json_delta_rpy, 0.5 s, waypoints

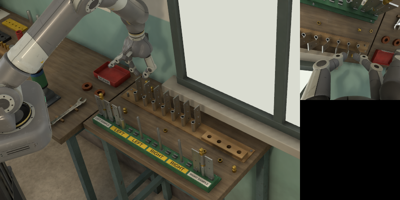R 533 291 178, -6 4 -100, -65 75 7, 15, tips 0 -20 176, 30 125 157, 0 18 178, -30 124 157. Camera 301 -1243 1365, 12 75 -65, 95 -28 -14

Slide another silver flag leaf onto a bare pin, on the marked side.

{"arm": {"position": {"x": 16.4, "y": 9.8, "z": -40.7}, "rotation": {"roll": 0.4, "pitch": -0.6, "yaw": -10.2}, "thumb": {"thumb_x": 0.0, "thumb_y": 0.1, "thumb_z": 0.1}, "index": {"index_x": 0.0, "index_y": 1.2, "index_z": -0.5}, "middle": {"middle_x": 0.0, "middle_y": 0.1, "middle_z": 0.0}, "ring": {"ring_x": 0.0, "ring_y": -0.5, "ring_z": 0.5}}}
